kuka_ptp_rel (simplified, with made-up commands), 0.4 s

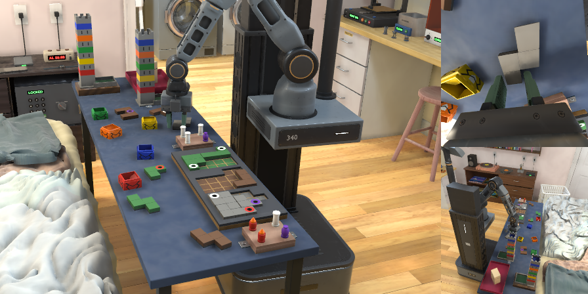R joints 100 29 121 0 29 -82, -9 -377 23, 0 0 -100, 30 95 0, 35. Torso joints 358. Base. Camera 1619 -698 707, -87 25 -42, 26 96 3

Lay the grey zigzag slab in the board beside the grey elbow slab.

PTP_REL {A1 0.00, A2 0.43, A3 -0.11, A4 0.00, A5 -0.31, A6 0.00}
GRIP(15.9)
